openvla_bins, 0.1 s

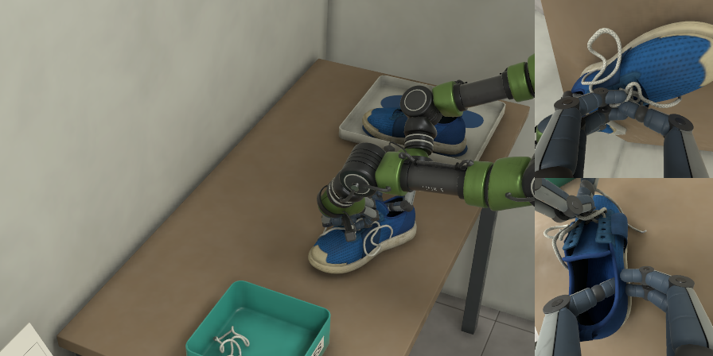R 234 65 1876, -56 80 18, -48 -50 72, 1, tips 0 -12 128, 12 5 129, -12 8 131. L 177 90 1798, 31 40 86, -94 23 24, 0, tips 0 2 128, 12 -5 131, -12 -1 129. Base. Camera 1213, -1 -81 -59

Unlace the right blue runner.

128 128 128 128 128 128 0 128 128 128 128 128 128 128 128 128 127 127 127 128 127 126 0 128 128 128 128 128 128 128 128 128 128 128 128
